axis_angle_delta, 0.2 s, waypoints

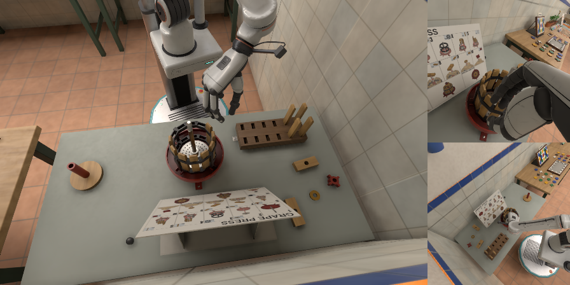R 581 5 260, 25 0 -97, 9 -100 2, 25, tips 21 43 177, 34 90 179, 9 90 178, -14 57 93, -30 55 83. Base. Camera 945 -193 806, -44 19 -88, 39 92 0

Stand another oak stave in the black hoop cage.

position: 1.5 5.4 -0.7; rotation: 0.03 0.13 -0.99 4.0; thumb: 0.0 -0.1 0.0; index: 0.0 0.0 0.0; middle: 0.0 0.0 0.0; ring: 0.0 0.0 0.0; little: 0.0 0.0 0.1
base: 0.0 0.0 0.0
